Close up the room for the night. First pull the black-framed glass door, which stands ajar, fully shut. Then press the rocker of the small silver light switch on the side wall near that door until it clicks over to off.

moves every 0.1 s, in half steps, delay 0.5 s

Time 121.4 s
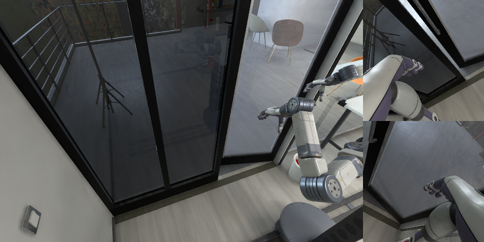C540 R705661501500600500466500594096t515488623i521606624m504606625r487607622l472604602e796618492 L613659432500600500534500406096t515512623i521394624m504394625r487393622l472396602e619652337

hold
B500505495
B500516483
B500532467
B499546453
B497555443
B495558440
B493554443
B492544453
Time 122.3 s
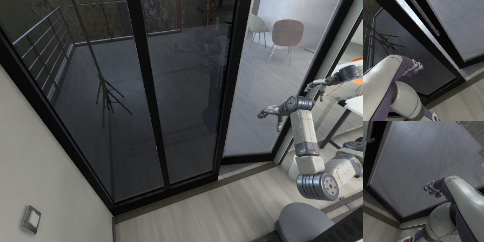C540 R706661502499600500469500595096t515488623i521606624m504606625r487607622l472604602e796618490 L612659435499600500531500405096t515512623i521394624m504394625r487393622l472396602e616652339

B493531466
B496516482
hold
hold
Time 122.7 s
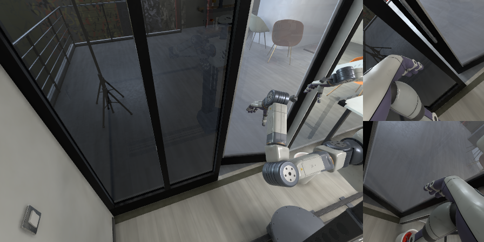C540 R702661498500600500485500599096t515488623i521606624m504606625r487607622l472604602e791618474 L599660448500600500515500401096t515512623i521394624m504394625r487393622l472396602e590652352

hold
hold
hold
L501506516505506513500t500498501i500502501m500502500r500502500l500502501
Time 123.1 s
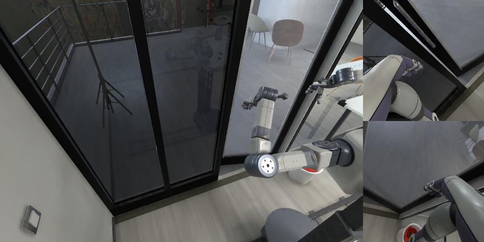C540 R702661496500600500494500600096t515488623i521606624m504606625r487607622l472604602e788618462 L594660454500600500506500400096t515512623i521394624m504394625r487393622l472396602e575652362

L508510539511512528500t500489501i500512501m500512500r500512500l500509505
L521516568514516536500r500512500
L527520584513516537500t500487500i500512500m500512500r500512500l501507503
L529524593513516537500t500488500i500511500m500512500r500512500l501511503
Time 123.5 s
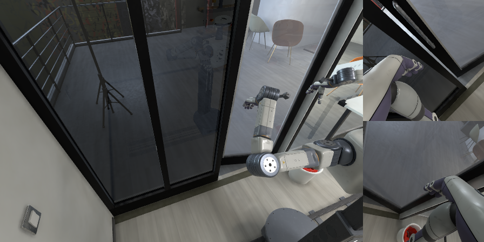C540 R703661496500600500493500600096t515488623i521606624m504606625r487607622l472604602e788618462 L596659455500600500507500400096t515512623i521394624m504394625r487393622l472396602e575652362

L529526593513516537500t500487500i500512500m500512500r500512500l500511502
L529526592514516536500t500493500i500505500m500505500r500505500l499505501
L532526591516516536500t500495500i500504500m500505500r500504500
L532526591515516538500t500494500i500502500m500502500l500500499
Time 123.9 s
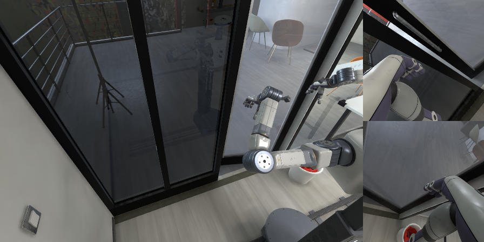C540 R703661496500600500493500600096t515488623i521606624m504606625r487607622l472604602e788618462 L597661463483598508498507400082t515502624i521406625m504405625r487404622l472404607e574653368

L531526592515518538500t500499500i500502500m500503500e520538583
L527526593513516537500t500494500i500504500m500502500
L524526593515516538500t500502500i500500499m500501500r500501500
L522526593516516536500i500499500
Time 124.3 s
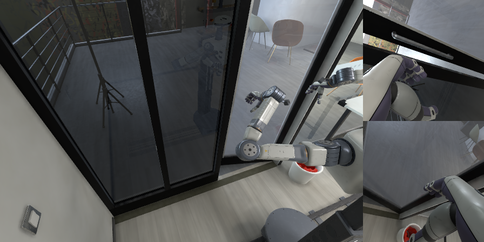C540 R703661496500600500493500600096t515488623i521606624m504606625r487607622l472604602e788618462 L602666482461590519485514402058t515489624i521417626m504416625r488415622l472415610e571664391

L520526594516518536500i500498500
L515526594513518537500
L511526594513516537500
L505526596516516536500
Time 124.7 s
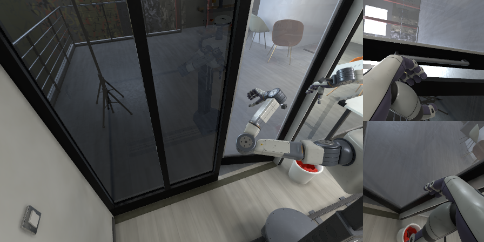C540 R703661496500600500493500600096t515488623i521606624m504606625r487607622l472604602e788618462 L607670501442575532470517406050t515485624i521420626m504419625r488417622l472416609e575673408

L499526595516516536500
L490524595514518536500
L483522596513518537500
L471518593516516536500e517510524
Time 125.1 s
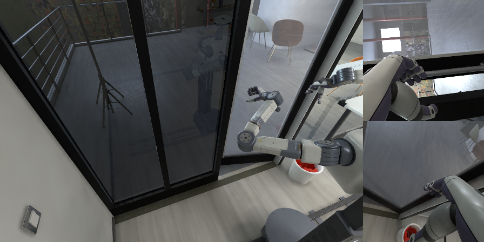C540 R703661496500600500493500600096t515488623i521606624m504606625r487607622l472604602e788618462 L610675520430555546455516412054t515488624i521419625m504419625r488418622l472416609e580680419

L460518588515516538500
L455512572516516536500
L457508553513516533500
L469504527509512522500
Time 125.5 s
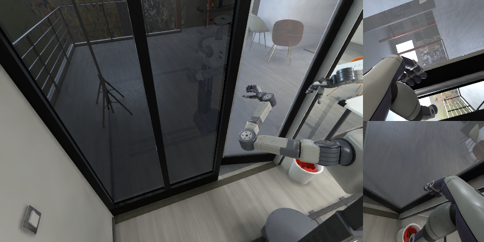C540 R703661496500600500493500600096t515488623i521606624m504606625r487607622l472604602e788618462 L610679540425532558442511419054t515488624i521419625m504419625r488418622l472416609e586686427

L484500510
hold
hold
hold
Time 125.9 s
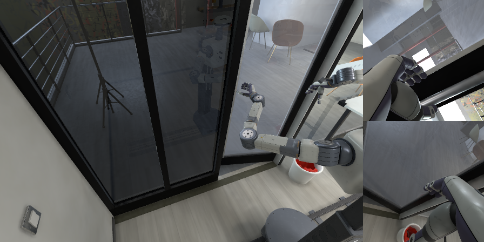C540 R703661496500600500493500600096t515488623i521606624m504606625r487607622l472604602e788618462 L604681556427507568432503427054t515488624i521419625m504419625r488418622l472416609e589688431

L482502518t500495500i500505500m500505500r500505500l500506500
L464504538
L450506554t500495500i500505500m500505500r500505500l500506500
L451508556t500496500i500505500m500505500r500505500l500506500
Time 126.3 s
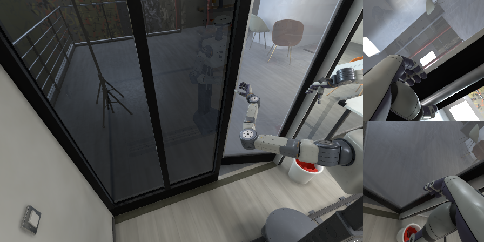C540 R703661496500600500493500600096t515488623i521606624m504606625r487607622l472604602e788618462 L601681558430500571429500430054t515488624i521419625m504419625r488418622l472416609e589688431

L457504548t500496500i500505500m500505500r500505500l500506500
L468502535t500496500i500505500m500505500r500505500l500506500
L476500522t500496500i500505500m500505500r500505500l500505500
L485500513t500496500i500505500m500505500r500505500l500505500
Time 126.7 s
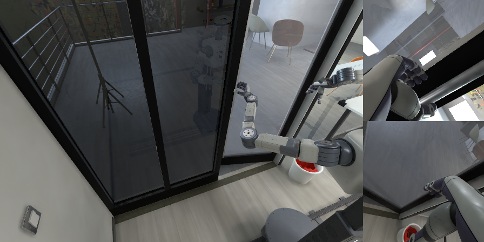C540 R703661496500600500493500600096t515488623i521606624m504606625r487607622l472604602e788618462 L596681563429500571429500429046t515484624i521423625m504423625r488422622l472421609e590688433

Lt500496500i500505500m500505500r500505500l500505500
Lt500496500i500505500m500505500r500505500l500505500
L501500498t500495500i500505500m500505500r500505500l500505500
L502500496t500495500i500505500m500505500r500505500l500505500
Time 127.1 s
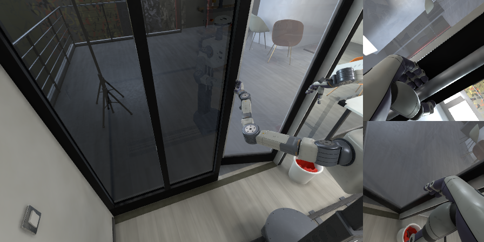C540 R703661496500600500493500600096t515488623i521606624m504606625r487607622l472604602e788618462 L589682572430500571429500430036t515479624i521429625m504429625r488428622l472428609e595686439

L502500492t500495500i500505500m500505500r500505500l500505500
L502500486t499495500i500505500m500505500r500505500l500505500
L506500474t499495500i500505500m500505500r500505500l500505500
L506500461t500495500i500506500m500505500r500505500l501501500
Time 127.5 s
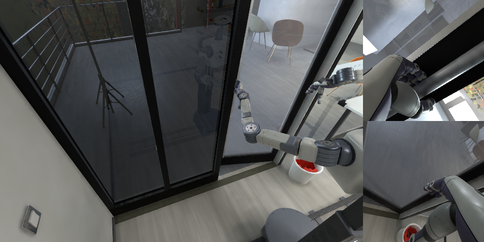C540 R703661496500600500493500600096t515488623i521606624m504606625r487607622l472604602e788618462 L587682573430500571429500430025t515475624i521435625m504435625r488434622l472435609e596685441

L507498444500498500500t500499500i500504500m500506500r500501500
L510498427t501492498i500506498m500503498r500504498l502505499
L514498414t502478492i499514494m500506496r501507497l501504499
L517498408t504466484i499520491m500509494r501508497l501505499
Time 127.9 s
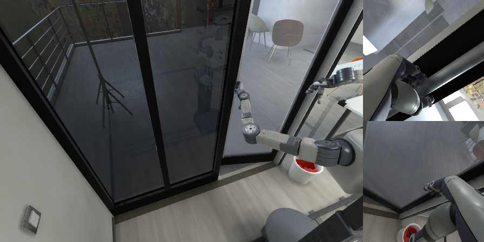C540 R703661496500600500493500600096t515488623i521606624m504606625r487607622l472604602e788618462 L588682571430500571429500430013t515469624i521441626m504441626r488441622l471438610e595685439

L520498407t505464482i499520491m501510495l501505499
L522498413i498519491r501506497
L530500419t503473487r500503499l500507498e469488439
L532500429t502478489m500502499l501506498
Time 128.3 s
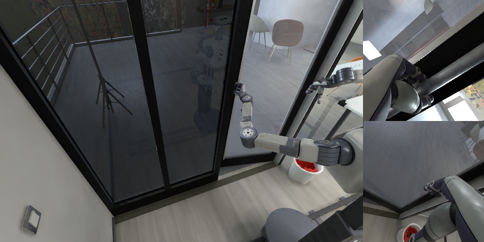C540 R703662497500600500493500600096t515488623i521606624m504606625r487607622l472604602e788618462 L590682562429500571429499429010t515467625i521442626m504444626r487441623l472437610e589687432

L529500443t503479490
L525498457m500503499r500501500
L521500470t504478489i495513494
L518500482t504476487i495512494m500504498l500499501
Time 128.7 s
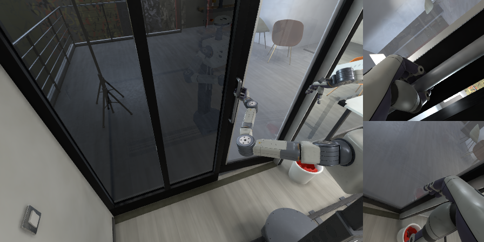C540 R702661496500600500493500600096t515488623i521606624m504606625r487607622l472604602e788618462 L593682544429500570430500429000t516455620i526449623m505452622r488448620l472440610e582687419

Li495513494m500505498r500501500
Li494511495
Lm500506497
Lt506478488i498514493r500501500l500501500
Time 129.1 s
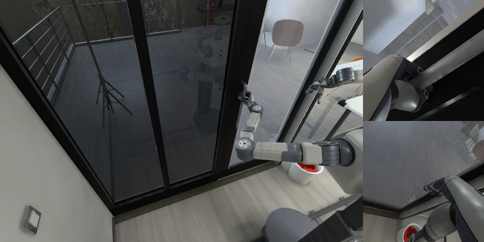C540 R702661496500600500493500600096t515488623i521606624m504606625r487607622l472604602e788618462 L598682533429500571429500429000t515453620i524451623m505451622r488449620l473445608e578684409

Li501517492
L517496497t506483492i501513494m501504499r500497501l499498501
Lt503506501i500491501m500488502r499486503l498488503
L521498492t502534506i502469503m500468503r499467503l498473502
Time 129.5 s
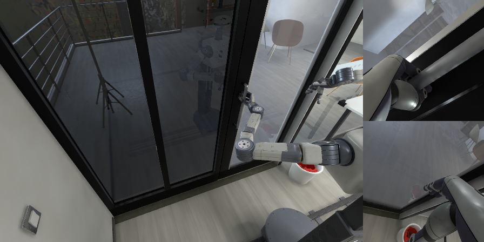C540 R702662496500600500493500600096t515488623i521606624m504606625r487607622l472604602e788618462 L597682531429500570430500429000t513451619i519450624m504450623r488450620l473444609e577684408

L526496488t502538506i501467503m500466503r500465501l500473500
L530496479t502544502i500475501m501478501l501482498
L532498471t501522499i499484499m501487499l502489497
L541502455t500509499r500496499
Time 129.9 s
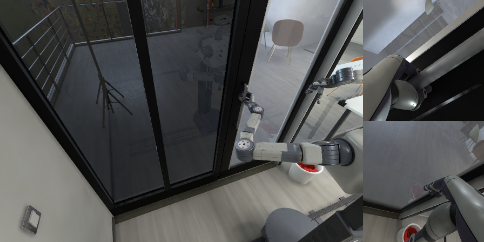C540 R702661496500600500493500600096t515488623i521606624m504606625r487607622l472604602e788618462 L598682531429500570430500429000t513451620i521451624m503450624r488449620l472442610e577684408

L554502442
L561500438
L554498446t500499500
L537498464
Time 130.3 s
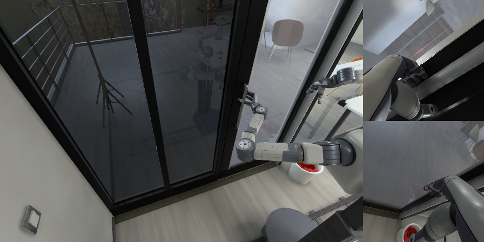C540 R703661496500600500494500600096t515488623i521606624m504606625r487607622l472604602e788618462 L603682528429500571429500429061t515493625i521418627m503416626r488413622l472414610e577684407

L517500484
hold
hold
hold
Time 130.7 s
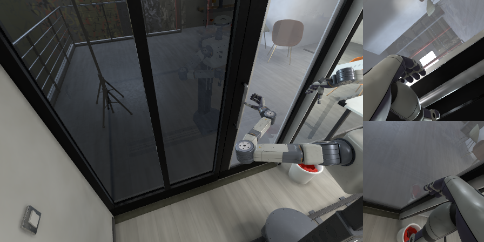C540 R703661496500600500493500600096t515488623i521606624m504606625r487607622l472604602e788618462 L613682517429500571429500429071t515496625i521411626m504411626r488410622l473409608e576684405

hold
hold
L502500501
hold
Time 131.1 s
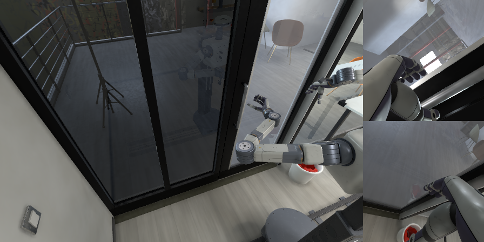C540 R703661496500600500493500600096t515488623i521606624m504606625r487607622l472604602e788618462 L616682514429500571429500429070t515496624i521411626m504411626r488410622l473409608e576684404

L502500501
hold
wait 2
E509498
E533492
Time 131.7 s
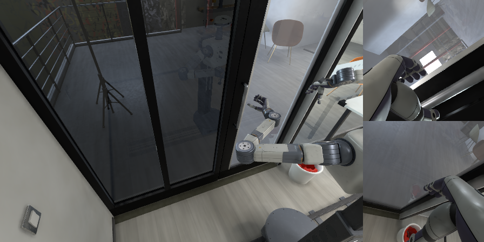C540 R703661496500600500493500600096t515488623i521606624m504606625r487607622l472604602e788618462 L617682514429500571429500429070t515496624i521411626m504411626r488410622l473409608e576685405

E566484
E597477
E613474
E609475
E585480
hold
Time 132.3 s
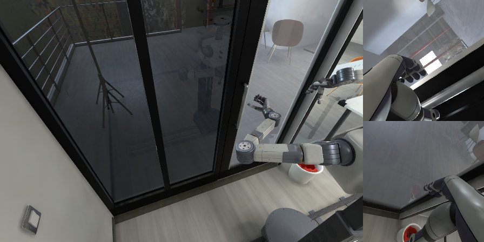C540 R703661496500600500493500600096t515488623i521606624m504606625r487607622l472604602e788618462 L617682514429500571429500429070t515496624i521411626m504411626r488410622l473409608e576685405

hold
hold
hold
hold
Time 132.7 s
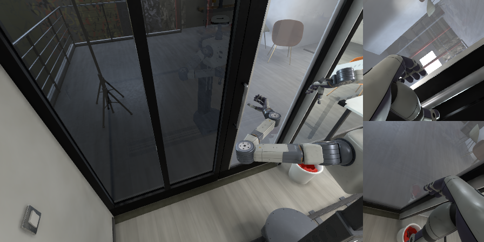C540 R703661496500600500493500600096t515488623i521606624m504606625r487607622l472604602e788618462 L617682514429500571429500429070t515496624i521411626m504411626r488410622l473409608e576685405

hold
hold
B500500501
B499504505
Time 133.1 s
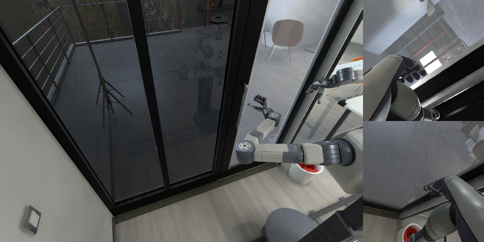C540 R703661496500600500493500600096t515488623i521606624m504606625r487607622l472604602e788618462 L617682514429500571429500429070t515496624i521411626m504411626r488410622l473409608e576685405

B497510510
B495517517
L492502497 B494524524
B492531530
B491537535
B491543541
B491548546
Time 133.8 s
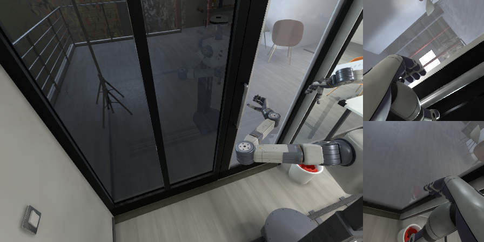C540 R700662496500600500492500600096t515488623i521606624m504606625r487607622l472604602e785618462 L614682513428500570430500428070t515496624i521411626m504411626r488410622l473409608e574685402

B492554550
B493560554
B495565557
B498567559
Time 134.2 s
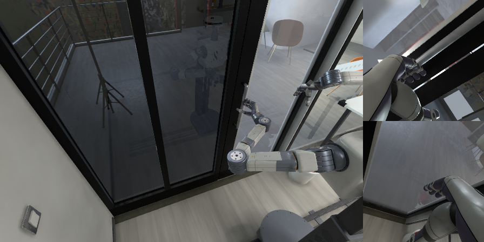C540 R678662490500600500484500599096t515488623i521606624m504606625r487607622l472604602e765618464 L590682500423500563437500423070t515496624i521411626m504411626r488410622l473409608e560685387

B500571562
B503573564
B507574565
B511574565
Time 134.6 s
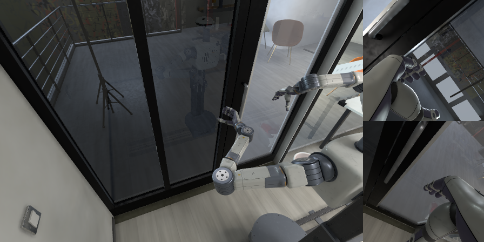C540 R639661478500600500470500595096t515488623i521606624m504606625r487607622l472604602e729618465 L551682475414500552448500414070t515496624i521411626m504411626r488410622l473409608e538685358

B514572564
B517571564
B519566561
B521563559
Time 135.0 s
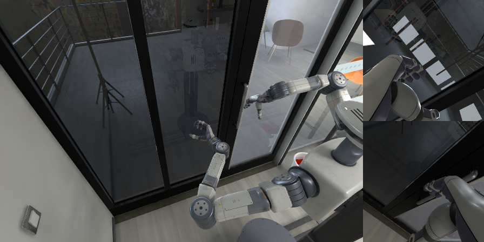C540 R590661458500600500453500588096t515488623i521606624m504606625r487607622l472604602e682618462 L504682440407500535465500407070t515496624i521411626m504411626r488410622l473409608e512685323

B523559557
B524553552
B524547548
B523541544
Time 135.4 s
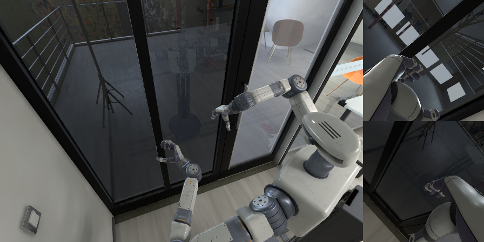C540 R540662434500600500437500578096t515488623i521606624m504606625r487607622l472604602e630618455 L459682399401500517483500401070t515496624i521411626m504411626r488410622l473409608e490685287

B521536540
B518530533
B516524527
B514518522
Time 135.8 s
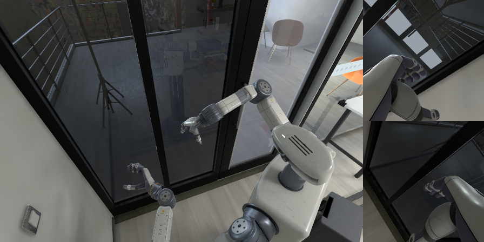C540 R500661410500600500425500566096t515488623i521606624m504606625r487607622l472604602e585618446 L426682362400500500500500400070t515496624i521411626m504411626r488410622l473409608e475685256

B510513516
B505508509
hold
hold
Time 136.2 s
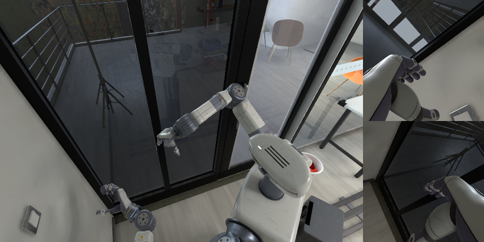C540 R475662392500600500418500557096t515488623i521606624m504606625r487607622l472604602e555618437 L407682336401500489511500401070t515496624i521411626m504411626r488410622l473409608e468685236

hold
hold
hold
hold
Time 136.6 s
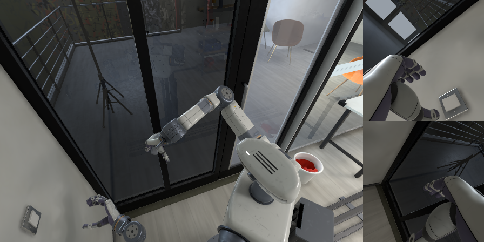C540 R464662384500600500415500553096t515488623i521606624m504606625r487607622l472604602e542618433 L399682325401500484516500401070t515496624i521411626m504411626r488410622l473409608e465685228

hold
hold
hold
hold
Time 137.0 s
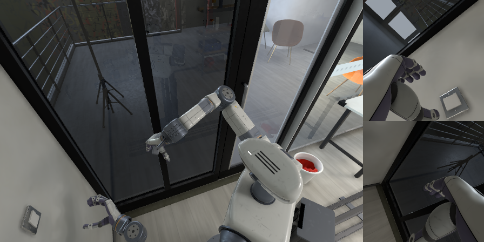C540 R465661385500600500415500553096t515488623i521606624m504606625r487607622l472604602e542618434 L400682326401500484516500401070t515496624i521411626m504411626r488410622l473409608e465685229

hold
L473492509500504500500
L447484521500506500500
L419476529500508500500
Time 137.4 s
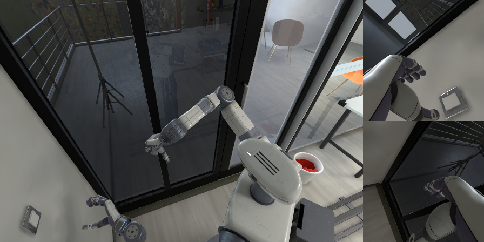C540 R465661384500600500415500553096t515488623i521606624m504606625r487607622l472604602e542618433 L400682325401500484516500401070t515496624i521411626m504411626r488410622l473409608e465685229

L405476534500510500500
L396474529500510500500
L392476525500510500500
L390478515500510500500
